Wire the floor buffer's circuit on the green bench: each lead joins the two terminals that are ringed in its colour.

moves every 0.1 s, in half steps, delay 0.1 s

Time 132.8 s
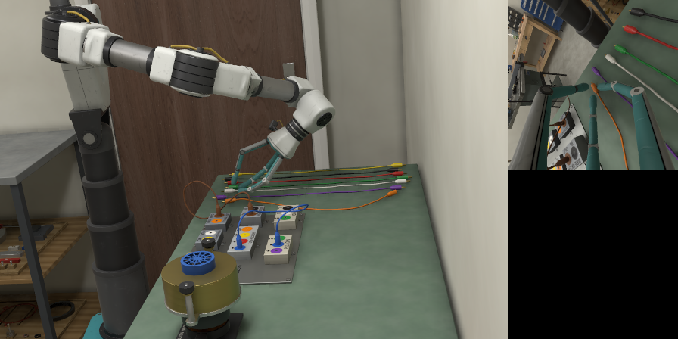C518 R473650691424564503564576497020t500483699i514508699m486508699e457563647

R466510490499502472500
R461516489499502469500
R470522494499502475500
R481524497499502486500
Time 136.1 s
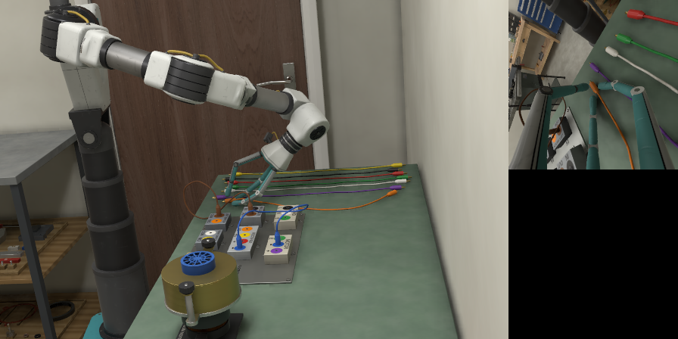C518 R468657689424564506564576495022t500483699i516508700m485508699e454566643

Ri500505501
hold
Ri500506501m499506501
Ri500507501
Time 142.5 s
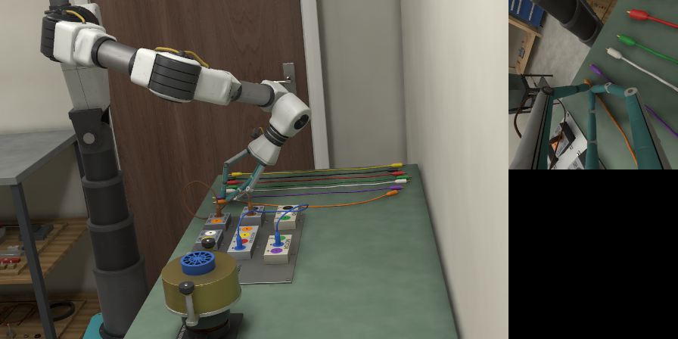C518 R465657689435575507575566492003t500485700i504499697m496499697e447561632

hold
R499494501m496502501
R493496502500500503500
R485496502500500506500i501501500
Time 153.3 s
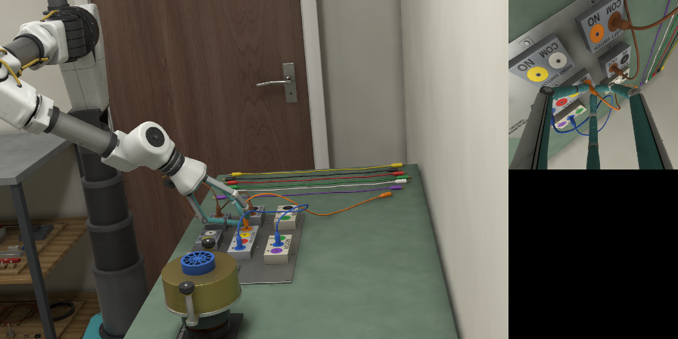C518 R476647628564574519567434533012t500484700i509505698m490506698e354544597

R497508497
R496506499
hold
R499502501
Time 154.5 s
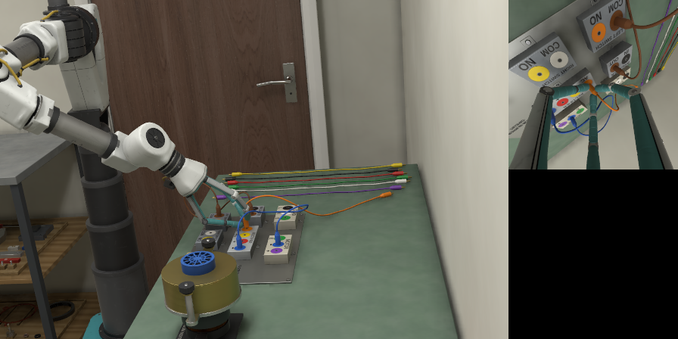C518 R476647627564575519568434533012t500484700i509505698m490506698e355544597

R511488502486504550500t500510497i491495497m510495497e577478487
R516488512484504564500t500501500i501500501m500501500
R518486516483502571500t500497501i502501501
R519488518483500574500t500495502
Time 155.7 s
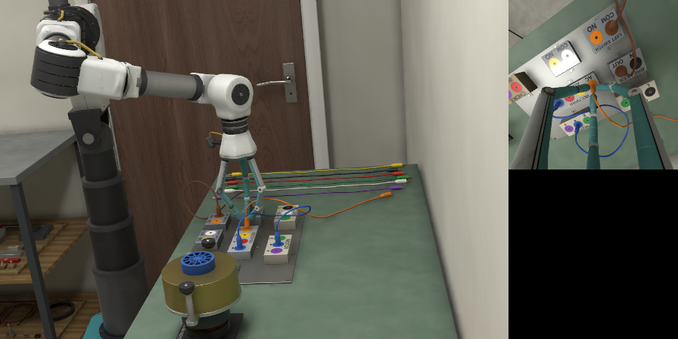C518 R478646628500600501593499537014t500486700i511507700m489507699e395545597

hold
hold
R496496502
hold
hold
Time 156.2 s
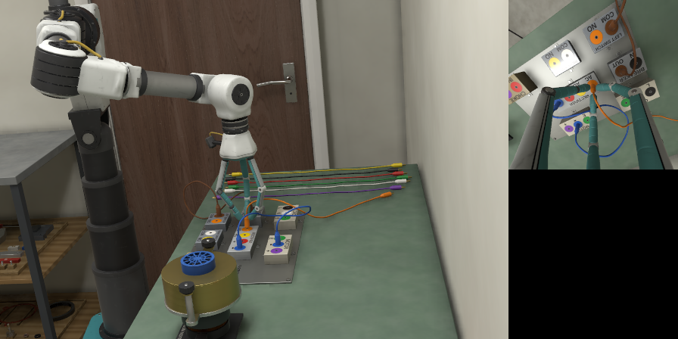C518 R478646628500600500593499537014t500486700i511507700m489507699e395545597

hold
Rt500503500i498499500m501499500
Rt500506500i495497500m504497500
Rt500506500
Rt500506500i495497500m504497500
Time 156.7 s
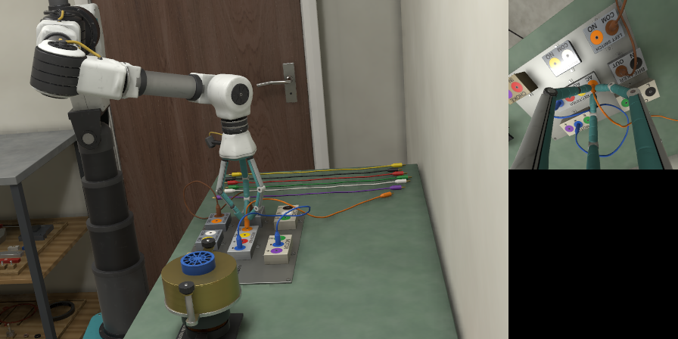C518 R478645627500600500593499537008t500490700i509505700m490506700e395545597

Rt500506498i494497498m505497498
Rt500511496i487492495m513493495
Rt500516493i480488490m519489491
R499500501t500516494m520488492
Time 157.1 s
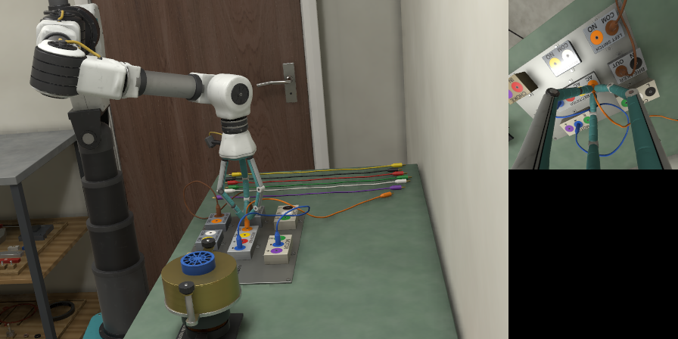C518 R478645627500600500593499537005t500493700i508505700m491505700e395545597

Rt500515494
hold
R497502503
Rm519489491
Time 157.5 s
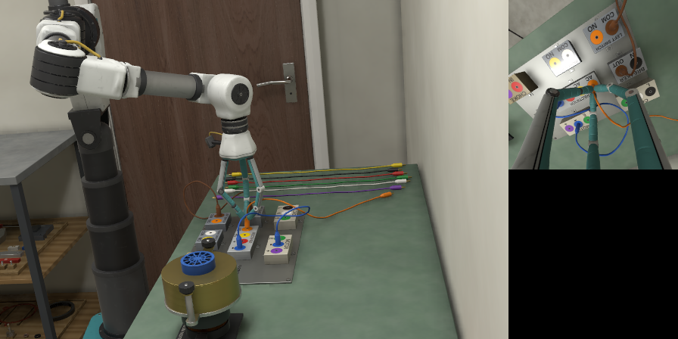C518 R478645627501600500593499537003t500494699i507504700m492505700e395545597

hold
R497500503499500501500
hold
hold
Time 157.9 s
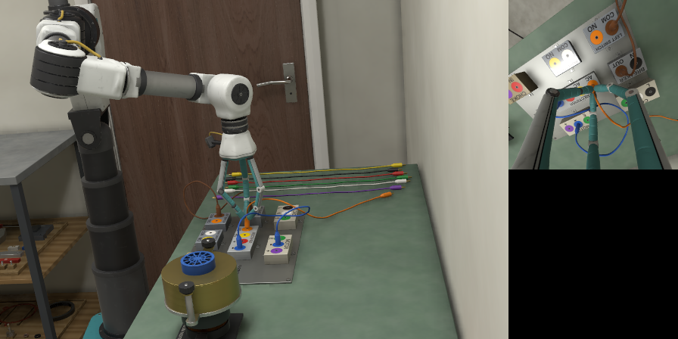C518 R478645628500600500593500537003t500494699i507504700m492505700e395545597

hold
R494504500
R492508500
R490512499
R490516499
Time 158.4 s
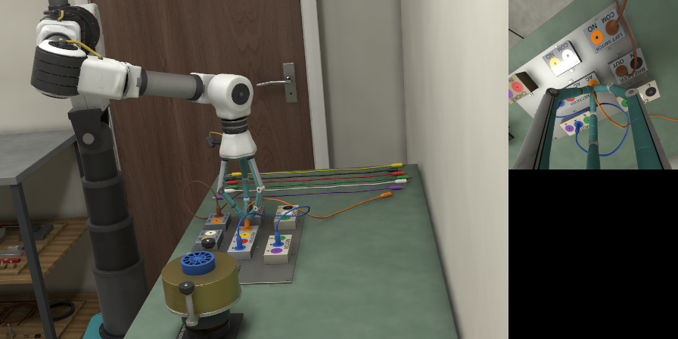C518 R478646627500600500593500537003t500494699i507504700m492505700e395545597

R492518500
R493522502
R492522503
R492522503
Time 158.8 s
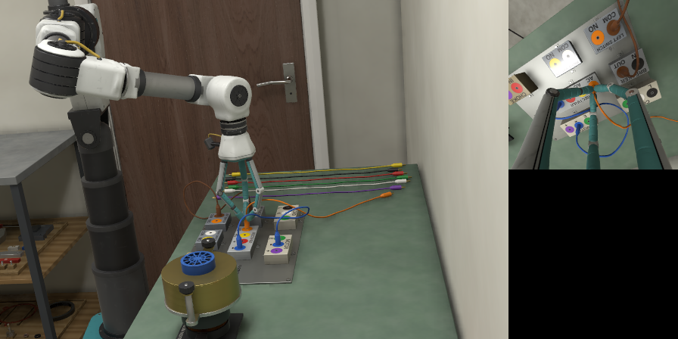C518 R478646627501600500593499537003t500495699i508504699m491505699e395545597

hold
hold
R496508502i481490492
R496502502t500508497i487493495m513492495
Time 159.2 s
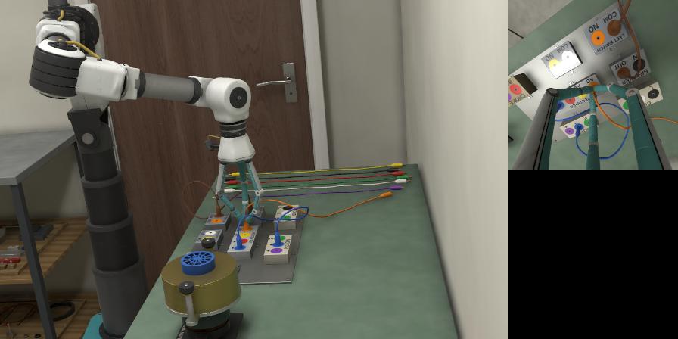C518 R477647627501600500593499537003t500494699i507504699m491505699e395545597

R496500502t500497499i498500498m502499498
R496496502t500490500i506504500m495503500
R494476503t500489501i508505501m494504501
R494446503t500491501i508505501m494503501
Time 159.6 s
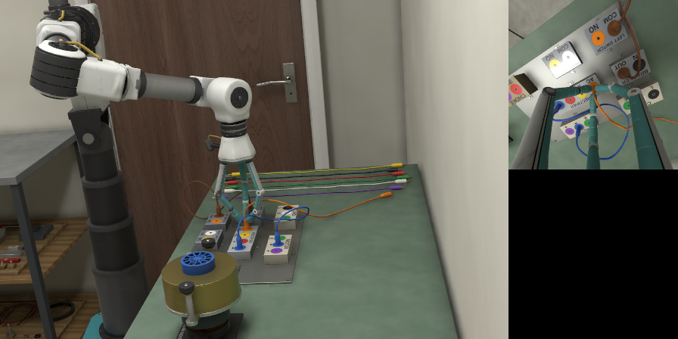C518 R477647627500600500593500537012t500488699i510506699m489507699e395545597

R497400503t500497501i504502501m497502501
R499366504500498500500i500500499m499500500
R509352508500484500500t500501500i499499500m501500500
R519358512500466500500
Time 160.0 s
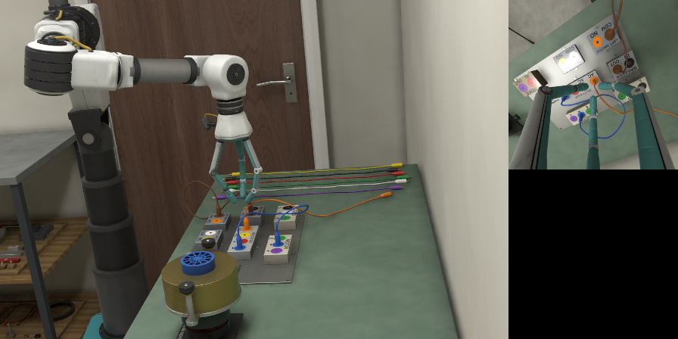C518 R477631627500600500593500538023t500482700i516509699m484509700e392543596

R540388521501448501500e538480506
R562422530501434501500e567484513
R576460535499426501500e583488519
R582488538499422501500e587494526
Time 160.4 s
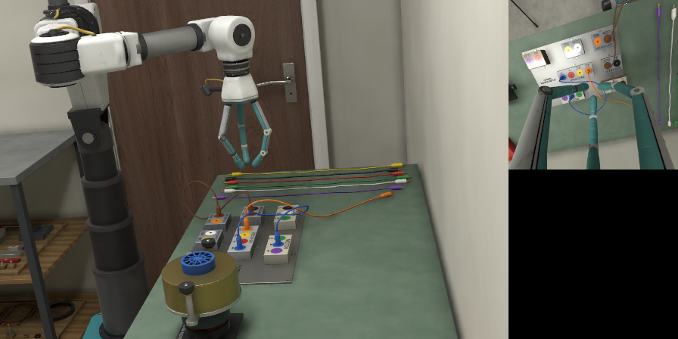C518 R484613631500600501577499564022t500483700i515509700m485509700e396540597

R582506538500420500500
R578514536500418500500
R574520535500416500500
R572520534499416499500
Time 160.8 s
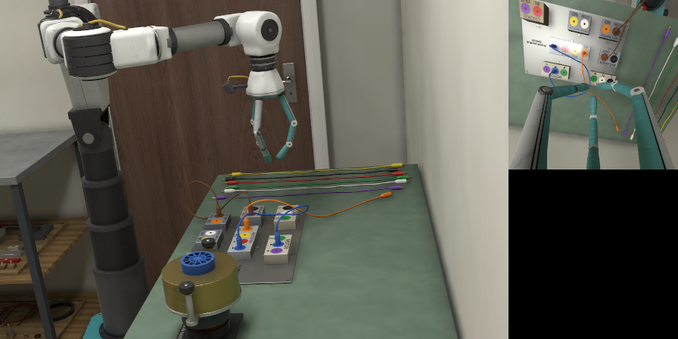C518 R498614637499600500540500592022t500483700i515509700m485509700e411539602

R571520535501416499500
R569520534500416497500e567506537
R568520533497416497500e567502540
R568518533493414496500
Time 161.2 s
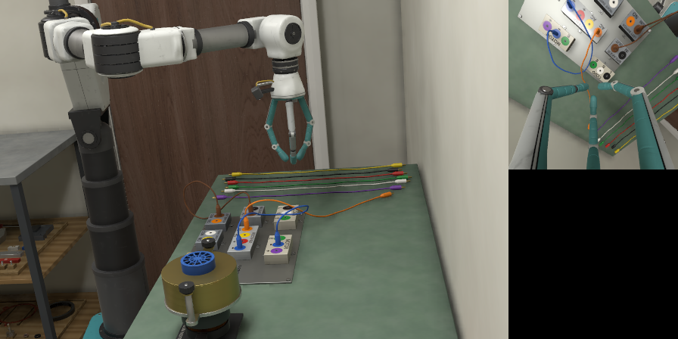C518 R511618642499600500492500600022t500483700i515509700m485509700e423540608

R565518533488416495500
R564518534484416491500
R559518536478418485500
R558518534477418481500
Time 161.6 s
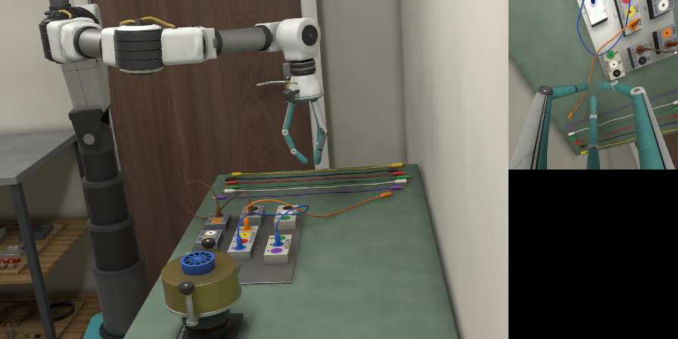C518 R522622647504600494446507584022t500483700i515509700m485509700e434541615

R557518533476420475500e510510509
R555520532478422471500
R555522532482422467500
R554524530484424464500
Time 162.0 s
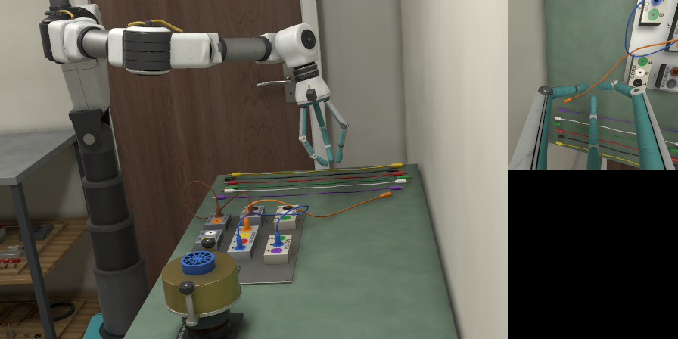C518 R534625652522597486417526549022t500483700i515508700m485509700e437543618

R553530528488426459500
R553536525493426458500
R553544522497428456500
R552552521500428456500
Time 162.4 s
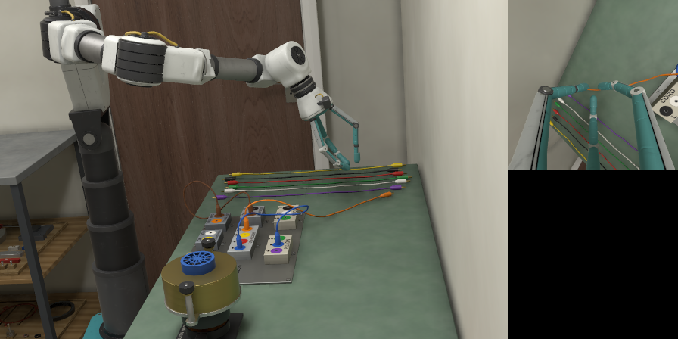C518 R545630657547588495412547509022t500483700i515508700m485509700e433548615

R552562518505432456500
R547570516508436459500e486542498
R540570513511446464500e505534510
R534564510510456471500e516524518
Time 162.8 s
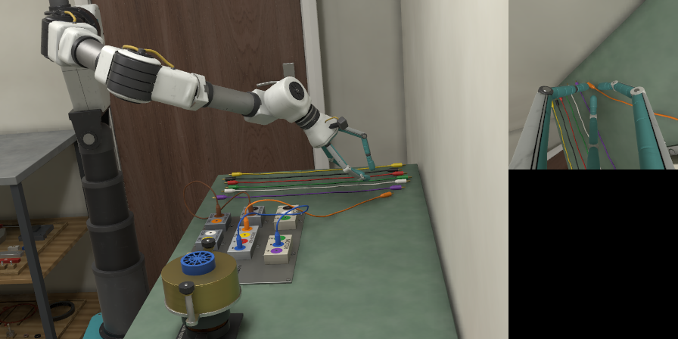C518 R555640661564575519429567479022t500483700i515508700m485509700e429555613

R527552506509472478500e519526520
R519538506506486484500e518528519
R510522504e508522512
hold
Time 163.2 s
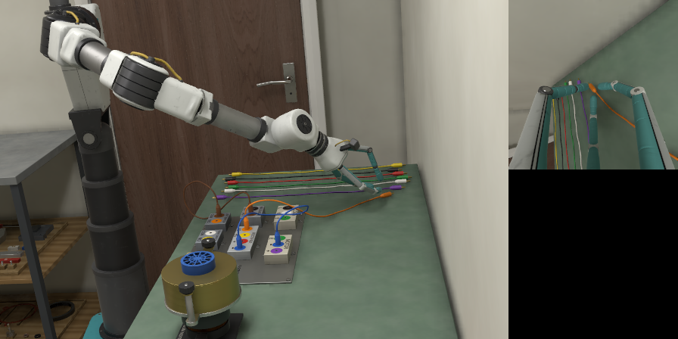C518 R560649663568565533441576471022t500483700i515508700m485509700e431559616

hold
hold
hold
R505506515500498500500
R511516529
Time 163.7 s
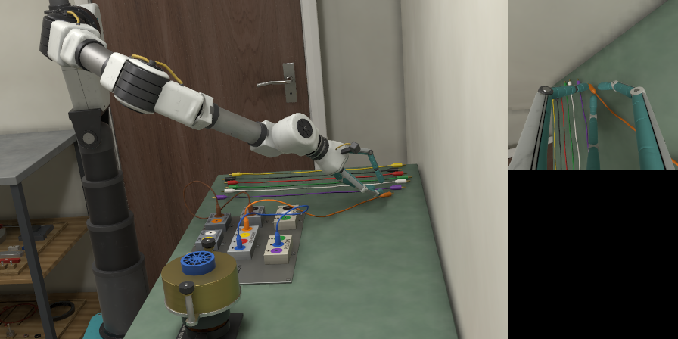C518 R561650663569564534442576472022t500483700i515508700m485509700e431561617

R519530542499496499500
R519538542
R513536531
R505530518
